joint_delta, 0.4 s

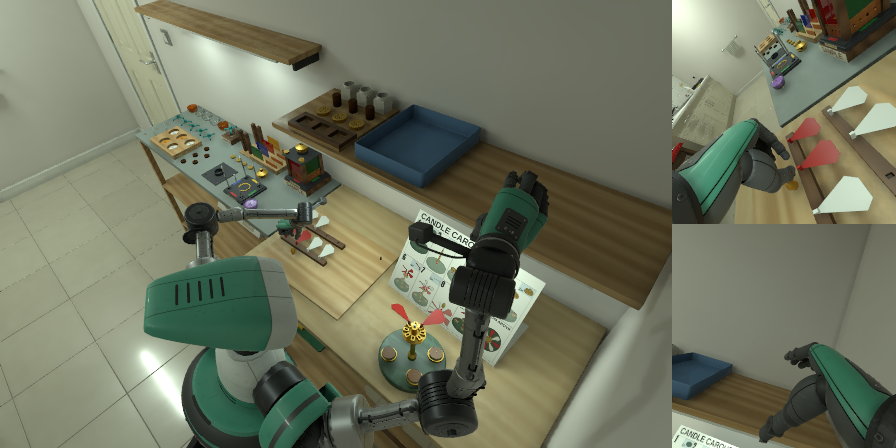R joints 128 39 -19 73 62 -96 25, 465 -302 676, 63 44 -64, 73 -4 68, 96, tips 15 -12 123, 21 106 124, 4 106 125, -13 107 122, -28 104 102. L joints 130 68 -123 108 68 -108 130, 468 429 76, -1 5 -100, 11 -99 -5, 2, tips 15 -34 124, 16 -59 126, 7 -44 74, -10 -40 66, -22 -39 60. Torso joints 192. Base. Camera -23 -514 1133, 43 58 -70, 75 -66 -9

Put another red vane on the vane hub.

Ri500500500m500500500r500500500 L491499498500494507507500t500500500i500499500m500500500r500500499l501499499 B500500500
